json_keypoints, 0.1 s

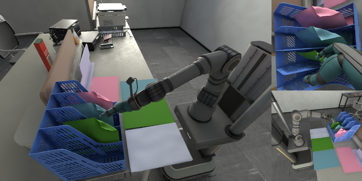R 626 105 271, 91 40 1, 23 -51 -83, 33, tips 12 8 104, 13 71 106, 5 36 62. Camera 573 419 687, -16 -71 -69, -98 20 2
{"arm": {"points": [516.6, 56.0, 270.5, 620.2, 118.2, 293.0, 632.5, 90.9, 249.2], "thumb": [12.5, 8.1, 104.5], "index": [12.8, 71.2, 105.7], "middle": [5.5, 36.3, 61.6]}}

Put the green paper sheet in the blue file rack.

{"arm": {"points": [470.1, 57.6, 303.4, 575.0, 121.4, 317.6, 583.5, 91.0, 267.4], "thumb": [12.5, 3.9, 104.3], "index": [12.8, 75.3, 105.6], "middle": [4.7, 36.4, 62.4]}}
